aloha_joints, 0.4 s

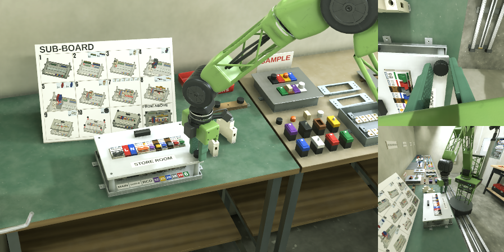R joints -8 33 109 0 39 119, 787 107 80, 0 0 -100, -93 36 0, 30. Torso joints 566. Base. Camera 176 1213 1165, 40 -68 -61, -84 -54 5
[-0.147, 0.571, 1.896, 0.000, 0.678, 2.084, 0.29, 0.566, 0.000, 0.000, 0.000]

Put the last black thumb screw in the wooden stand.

[-0.146, 0.571, 1.897, 0.004, 0.677, 2.730, 0.29, 0.566, 0.000, 0.000, 0.000]
